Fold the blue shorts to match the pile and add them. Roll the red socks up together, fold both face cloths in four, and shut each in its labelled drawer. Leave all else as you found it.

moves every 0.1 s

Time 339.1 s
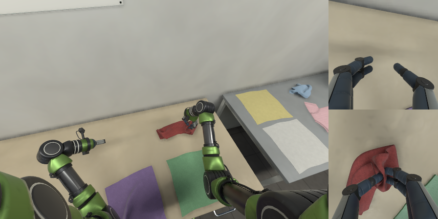C552 R545690367504600496578494437002t500491641i512509644m488510644e558652274 L411673327500589546597488522045t500532646i512469647m488469646e450657241 E500552

hold
hold
R501499499
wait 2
R504499497498500497500
R507499495495499494500
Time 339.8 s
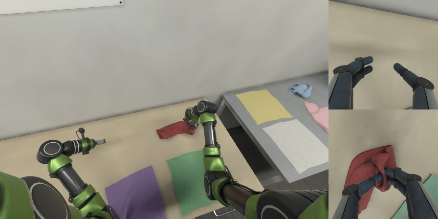C552 R547690366505600496578493437002t500491641i512509644m488510644e558652273 L411673327500589546597488522045t500532646i512469647m488469646e450657241 E500552

R509499493493499491500
R509499492492500490500
R509499492492500490500
R509500492492500489500
R508501493490500487500
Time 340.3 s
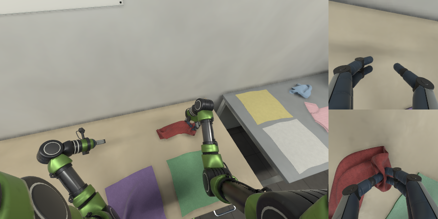C552 R551690363518597486576477439002t500491641i512509644m488510644e557651276 L411673327500589546597488522045t500532646i512469647m488469646e450657241 E500552

R507503494488500485500
R506504495487500483500
R505505496486500483500m500482492
R505505495486500482500t500520489
R504505496486500482500
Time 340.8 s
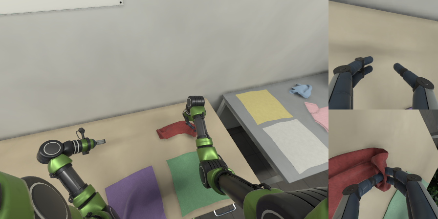C552 R554691361538587469568451446002t500491641i512510645m488511645e554647284 L411673327500589546597488522045t500532646i512469647m488469646e450657240 E500552

R503506497486500482500t500520489i500482491
R500506499487500483500
R499507501487500483500m500481491
R497507501487500484500
R497507501487500484500
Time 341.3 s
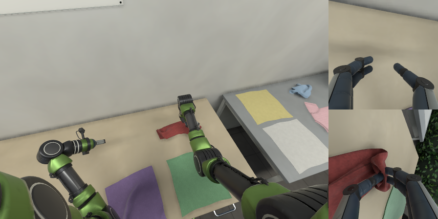C552 R554694361557568454553426458001t500492641i512510645m488511645e548641294 L411673327500589546597488522045t500532646i512469647m488469646e450657240 E500552

R498507501488499485500
R499504501492499489500
R499502500
R500500499
hold
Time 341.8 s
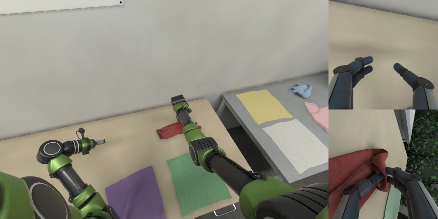C552 R554695361566553447542415467001t500492641i512510645m488511645e544635301 L411673327500589546597488522045t500532646i512469647m488469646e450657240 E500552

hold
hold
hold
hold
hold
R501500499
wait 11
R498499501500501499500
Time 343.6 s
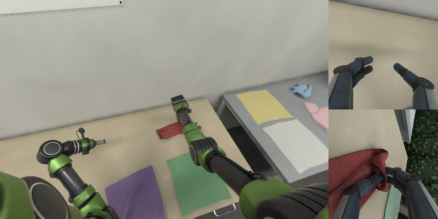C552 R554696361566554448542416467001t500492641i512510645m488511645e544635302 L411673327500589546597488522045t500532646i512469647m488469646e450657240 E500552

R496499503
R493499504
R493499505t500519490i500482491
R495498503t500512494i500488494m500487494
Rt500498501i500500499m500499499
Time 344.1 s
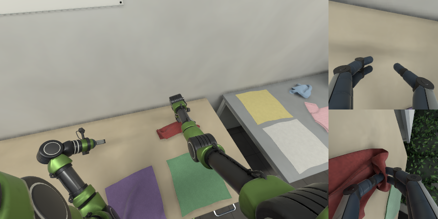C552 R551695363566553447541415467002t500492641i512511645m488512645e543632304 L411673327500589546597488522045t500532646i512469647m488469646e450657240 E500552

R500498499t500488504i500509501m500507501
R502498498t500486504i500510501m500509501
R502498497t500487504i500509502m500509501
R502498498t500489502
R502498498499500499500t500488501i500505500m500505500
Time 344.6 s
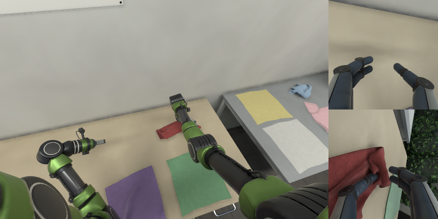C552 R552695363566553447541415466027t500477646i512521647m488521647e543632304 L411673327500589546597488522045t500532646i512469647m488469646e450657241 E500552

R502498498m500503500
R502498498t500491501
R501498498500500500500i500501500
R501498499
R501498499
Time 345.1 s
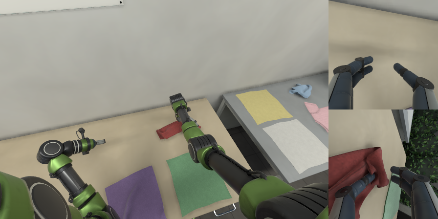C552 R552693362566553447541415467034t500472646i512524646m488524647e543633304 L411673327500589546597488522045t500532646i512469647m488469646e450657241 E500552

R502498498
R502498498t500497500
hold
R501499499t500499500
R504499502t500500501
R507499506t500501500
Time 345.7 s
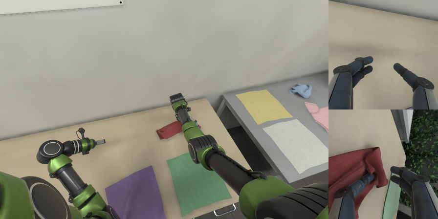C552 R552693362566553447541415467036t500471646i512524646m488524647e543633303 L411673327500589546597488522045t500532646i512469647m488469646e450657240 E500552

R509499509t500502500
R510499511t500502500
R510499511t500502500
R510499511t500502500
R510498511
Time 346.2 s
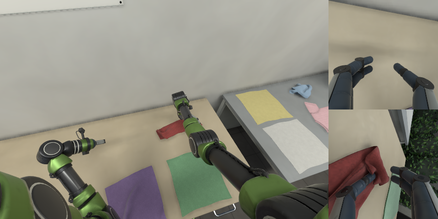C552 R556693366566552447541415467033t500474646i512524646m488524647e544629308 L411673327500589546597488522045t500532646i512469647m488469646e450657240 E500552

R510499510
R510499511
R510499511
R510499511
R510498510501500501500t500496499i500504500m500504500
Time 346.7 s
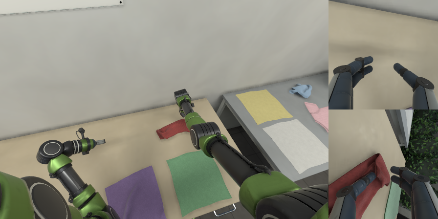C552 R559693371566552447541415467032t500475646i512524646m488524647e545622314 L411673327500589546597488522045t500532646i512469647m488469646e450657240 E500552

R508492508504500504500
R505485505507500509500t500497500
R504480501510500512500
R504475499512500516500
R503474497514500517500t500494500i500506500m500506500
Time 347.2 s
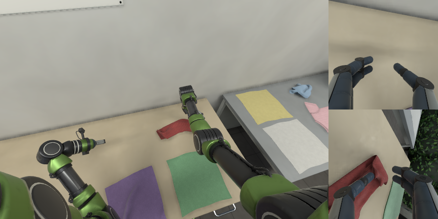C552 R562688374559565452550424459040t500471646i512528646m488528647e549630308 L411673327500589546597488522045t500532646i512469647m488469646e450657240 E500552

R500478493514500518500
R497484489514500517500m500505500
R494488487514500517500
R493490486514500517500
R493491486513500517500
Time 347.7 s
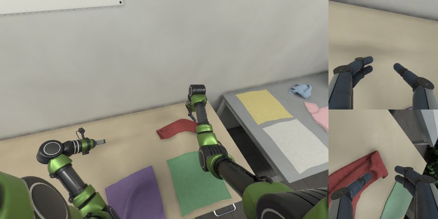C552 R560682371541585468566448446051t500465645i512533646m488533647e555641295 L411673327500589546597488522045t500532646i512469647m488469646e450657240 E500552

R493492485513500517500
R493493485513500517500
R493493485513500517500
R493493485513500517500
R493493485513500517500
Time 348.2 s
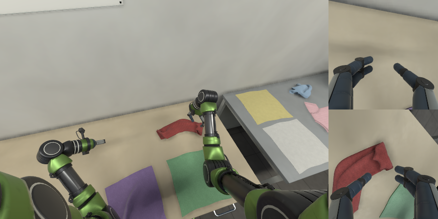C552 R556679366520597485575475439051t500465645i512533646m488533647e559648282 L411673327500589546597488522045t500532646i512469647m488469646e450657241 E500552

R493493485514500517500
R494493487513500516500
R496495491
R498497495
hold
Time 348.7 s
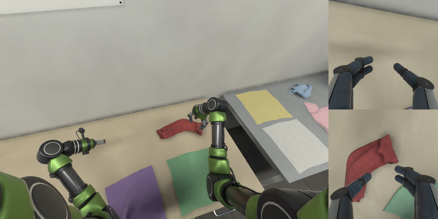C552 R554677363502600500578498437051t500465645i512533646m488533647e561653272 L411673327500589546597488522045t500532646i512469647m488469646e450657241 E500552

R500500499500500501500
hold
hold
R509503499504497506500t500505500i500495500m500495500
R518506500507493512500
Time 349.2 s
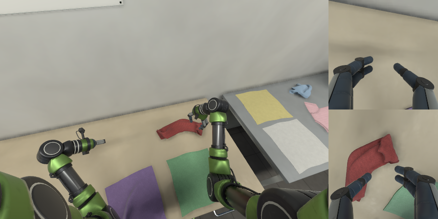C552 R554677362500600500578500438050t500466646i512533646m488533647e561653271 L411673327500589546597488522045t500532646i512469647m488469646e450657241 E500552

R526509501510491517500t500505500m500495500
R530510502512490519500t500507498i500495499m500495499
R530510502512490519500t500501500i500499500m500499500
R530511501512489519500
R530511502512489519500t500498501
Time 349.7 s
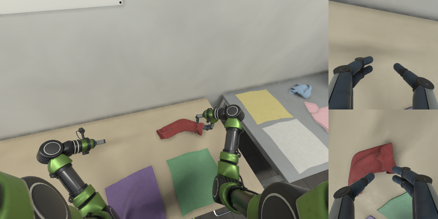C552 R564682364475596513582529451039t500471645i512528646m488528646e567653268 L411673327500589546597488522045t500532646i512469647m488469646e450657241 E500552

R529511502512490519500t500502500i500497500m500497500
R521515501512492520500t500506498i500496499m500496499
R512519501511493520500t500503500i500498500m500498500
R504524499510495520500t500507499i500495499m500495499
R501524500509496519500t500499501i500501501m500500501
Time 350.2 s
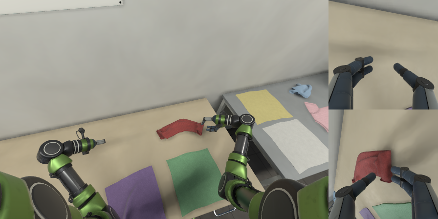C552 R571688365448582522575557467031t500476645i512525646m488524646e573652270 L411673327500589546597488522045t500532646i512469647m488469646e450657241 E500552

R498520500506497514500i500500501
R496515501
R494512501m500501500
R494509502
R495506501
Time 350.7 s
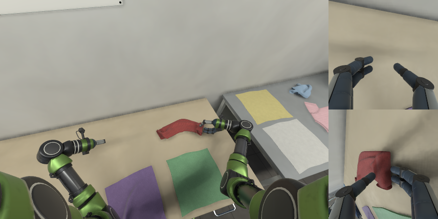C552 R569694365437574525568568473033t500474645i512525647m488525647e575651272 L411673327500589546597488522045t500532646i512469647m488469646e450657241 E500552

hold
hold
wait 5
R499499500
hold
hold
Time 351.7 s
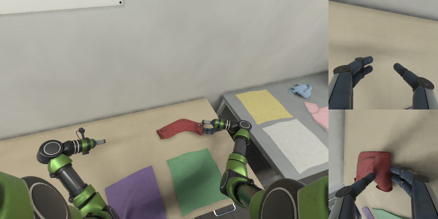C552 R568696366437574525569567472033t500474645i512525647m488525647e575651272 L411673327500589546597488522045t500532646i512469647m488469646e450657241 E500552

R500499499
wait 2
Rt500502499i500498499m500498499
R499500499500500499500t500508498i500494498m500494498
R499501500t500501500i500498500m500499500
R499502500t500508498i500493499m500493499
R499502500500500499500t500500501i500499501m500499501
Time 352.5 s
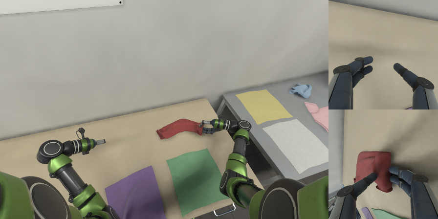C552 R568696366438574525569567472025t500479644i512521646m488521646e575651272 L411673327500589546597488522045t500532646i512469647m488469646e450657241 E500552

R499502500t500502501i500497501m500497501
R499501499500500499500t500501502i500497501m500497501
R499501499499500499500t500503501i500495500m500496500
R499501499t500505500i500495500m500495500
R499502500t500506498i500495499m500495499
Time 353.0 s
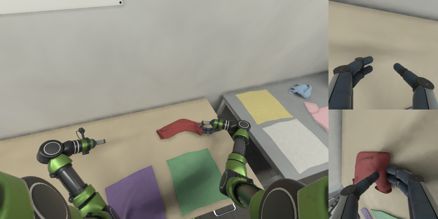C552 R568697366439575524570566472015t500483646i512515647m488516647e574651272 L411673327500589546597488522045t500532646i512469647m488469646e450657241 E500552

R499502500500500499500t500517492i500487495m500487495
R499502500t500526486i500479491m500479491
R499502500500500498500t500524486i500480490m500480490
hold
R499501499
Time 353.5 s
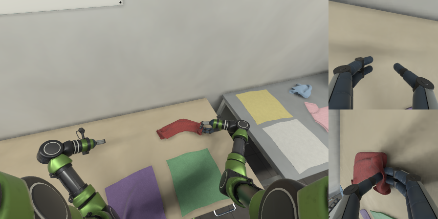C552 R568698366440576524571564472001t500491642i512510645m488510644e574651272 L411673327500589546597488522045t500532646i512469647m488469646e450657241 E500552

hold
hold
hold
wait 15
R498494500497500494500
R498489500495500488500
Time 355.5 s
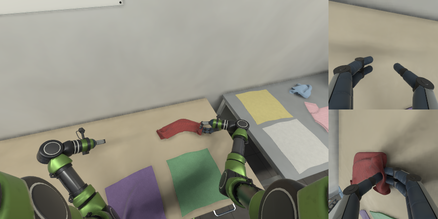C552 R567697366443579523573562471001t500491642i512510645m488510644e574651272 L411673327500589546597488522045t500532646i512469647m488469646e450657241 E500552

R497485501493500483500
R496484500492500480500
R494485501491500479500
R493486502491500478500
R491487503491501477500
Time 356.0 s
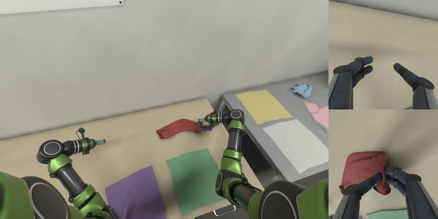C552 R566692367467593512587535465001t500492642i512510645m488510645e570651272 L411673327500589546597488522045t500532646i512469647m488469646e450657241 E500552

R491487504491500477500t500521488
R490488503491500477500
R490488504491500477500m500482491
R488490504491500476500
R486492505491500476500
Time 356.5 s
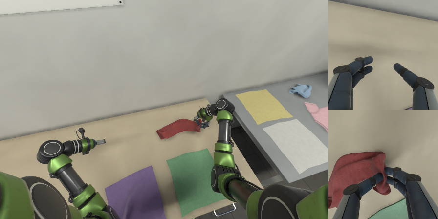C552 R563689368499600500593501463001t500492641i512510645m488510645e566650277 L411673327500589546597488522045t500532646i512469647m488469646e450657241 E500552

R485494505491500477500
R484495505491500477500m500481491
R484495505491500477500
R484496506491500477500
R484499506492500477500
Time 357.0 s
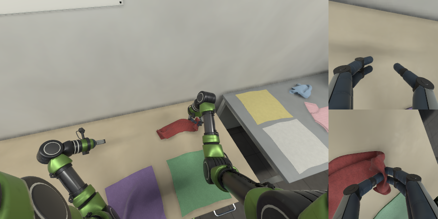C552 R557687370530595487588467465001t500493641i512510645m488511645e559647286 L411673327500589546597488522045t500532646i512469647m488469646e450657240 E500552

R484502506492500478500
R484504505492500479500
R485505505492500480500
R485505505492500480500
R485506505493500480500
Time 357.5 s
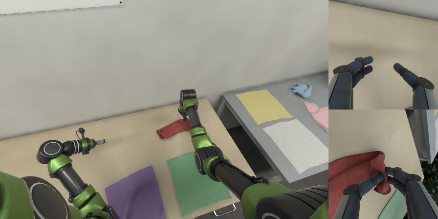C552 R552689372553582478576442470000t500493641i512510645m488511646e550641294 L411673327500589546597488522045t500532646i512469647m488469646e450657240 E500552

R486506504493500481500
R488508503494499484500t500519490
R490508503495499485500
R491510503495500486500i500480490
R491510503495500487500
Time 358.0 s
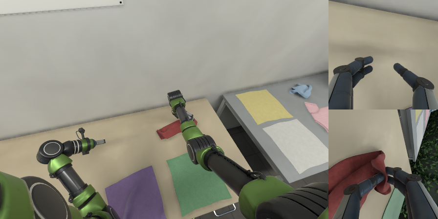C552 R548692374571564471560424476000t500494641i512511646m488512646e542633303 L411673327500589546597488522045t500532646i512469647m488469646e450657240 E500552

R492509503495500488500
R494506501497499491500
hold
hold
hold
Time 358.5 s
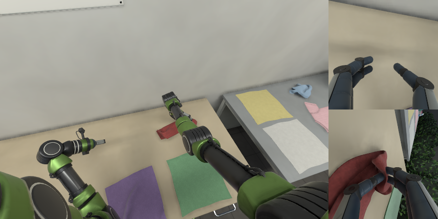C552 R546694375578554469550416480000t500494640i512511646m488512646e537626309 L411673327500589546597488522045t500532646i512469647m488469646e450657240 E500552

hold
hold
hold
hold
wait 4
R501499499500500501500t500516492i500481491m500481491
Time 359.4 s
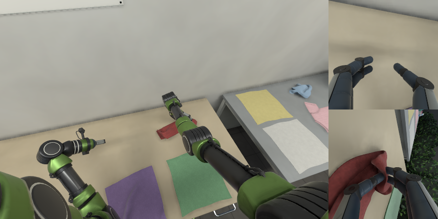C552 R546694375578554469551416480000t500494640i512511646m488512646e537626309 L411673327500589546597488522045t500532646i512469647m488469646e450657240 E500552

R501499499501500502500t500505499i500491496m500491496
R500499499501500503500t500489504i500506500m500505500
R499499499501500503500t500483504i500511500m500510500
R499498500t500483504i500512501m500512501
R499498499501500502500t500490502i500508501m500508501
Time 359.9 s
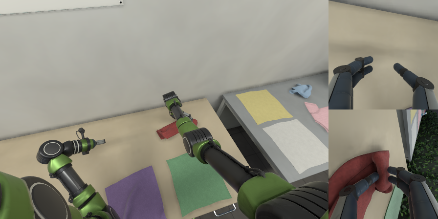C552 R545694375576557469553418479023t500479645i512520646m488519646e538627308 L411673327500589546597488522045t500532646i512469647m488469646e450657240 E500552

Rt500497500i500503500m500503500
R499499499
Rt500501500
R499498500501500501500
R496497501501500503500
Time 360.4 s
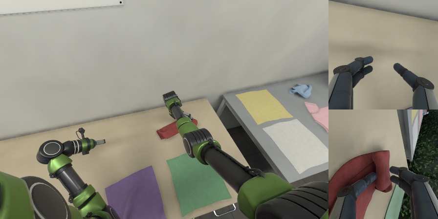C552 R545694375575559470554419478028t500477645i512522646m488522646e538627307 L411673327500589546597488522045t500532646i512469647m488469646e450657240 E500552

R493496502502500506500
R491496503503500507500
R491495503503500508500
R490495503503500508500
R491494503503501509500t500495500i500504500m500504500
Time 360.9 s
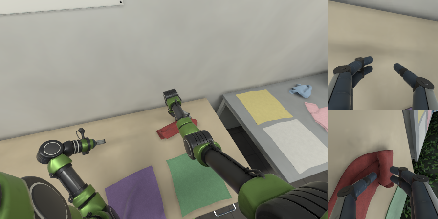C552 R541692377569567472562426475029t500477646i512523646m488523646e539629306 L411673327500589546597488522045t500532646i512469647m488469646e450657240 E500552

R493488502505501513500i500505500m500505500
R496480501507501517500
R499474500509500521500
R501472499509500522500t500496500i500504500m500504500
R506477497509500522500t500494500i500506500m500506500
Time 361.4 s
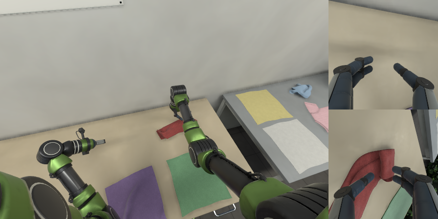C552 R539685378550584480578446468041t500470646i512529646m488529646e544636300 L411673327500589546597488522045t500532646i512469647m488469646e450657240 E500552

R510483495508500520500
R514488494508500520500
R515489493507500519500
R516490492507500519500
R516490492507500519500
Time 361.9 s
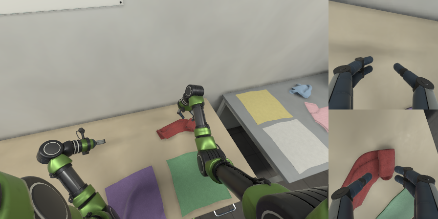C552 R543680376525596490589473464049t500466646i512533646m488533646e553642292 L411673327500589546597488522045t500532646i512469647m488469646e450657240 E500552

R516491492508500519500
R517491493508500519500
R517492493508500519500
R516492493507500518500
R511494495505500513500
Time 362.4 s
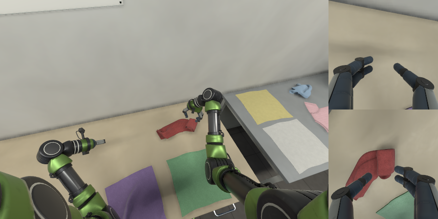C552 R549677374500600500593501463049t500466646i512533646m488533646e560647285 L411673327500589546597488522045t500532646i512469647m488469646e450657241 E500552

R506496497503500508500
hold
hold
hold
hold
R507505496502500507500t500503500i500498500m500498500
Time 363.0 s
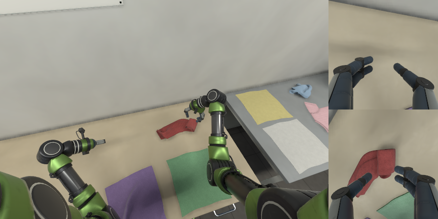C552 R550676373495600502593506463049t500466646i512533646m488533646e562648283 L411673327500589546597488522045t500532646i512469647m488469646e450657240 E500552

R514509494505500513500t500513497i500491498m500491498
R519514492507500519500t500504499i500498500m500498500
R521514492509500521500t500513496i500490498m500490498
R522515492509500522500t500496501i500501501m500501501
R521516493509500522500t500497502i500500501m500500501
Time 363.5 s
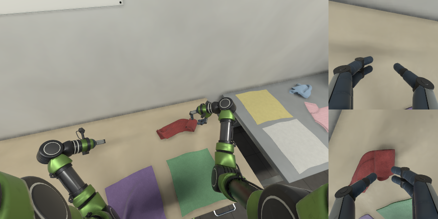C552 R555681371472595511589530465030t500477643i512525645m488525645e567650277 L411673327500589546597488522045t500532646i512469647m488469646e450657241 E500552

R516519494509500523500
R510522496509500523500
R506524497509501523500
R504525498509501522500
R501521498507501516500
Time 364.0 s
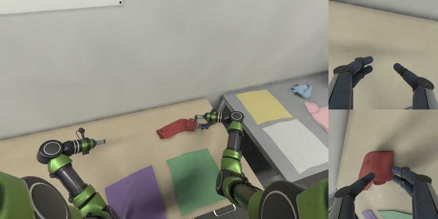C552 R559690370444580522574560470038t500472646i512527646m488527646e571651273 L411673327500589546597488522045t500532646i512469647m488469646e450657241 E500552

R498515500
R496511501
R495508501
R496506500
R498503500
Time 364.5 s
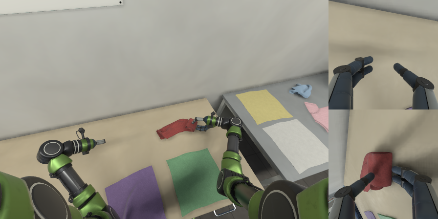C552 R558695371438575525569567472038t500472646i512527646m488527646e572651273 L411673327500589546597488522045t500532646i512469647m488469646e450657241 E500552

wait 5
R499499500
hold
hold
hold
R499500499t500502500i500497500m500497500
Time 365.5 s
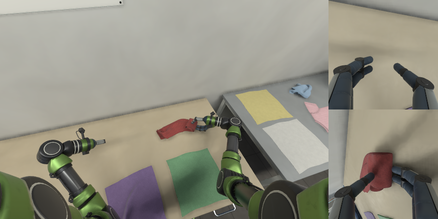C552 R557695371438575525569566472038t500472646i512527646m488527646e571651273 L411673327500589546597488522045t500532646i512469647m488469646e450657241 E500552

R498501499500500499500t500506498i500496499m500496499
R498501500t500503500i500497500m500497500
R498501500t500504499i500497499m500497499
R497501500499500499500t500514495i500489497m500489497
R497502500499500498500t500525489i500480493m500480493
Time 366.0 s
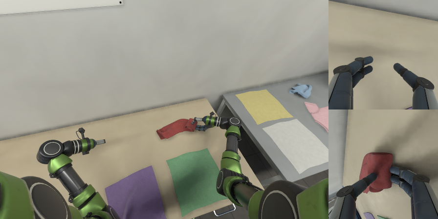C552 R557696371439575524570566472024t500480644i512521645m488521645e571651274 L411673327500589546597488522045t500532646i512469647m488469646e450657241 E500552

R497502500t500526488i500479493m500479493
R497502500500500498500t500518492i500484495m500484495
Ri500488496m500488496
R498501500500500498500t500512495i500488496m500487496
R498501500t500513494i500487495m500486495
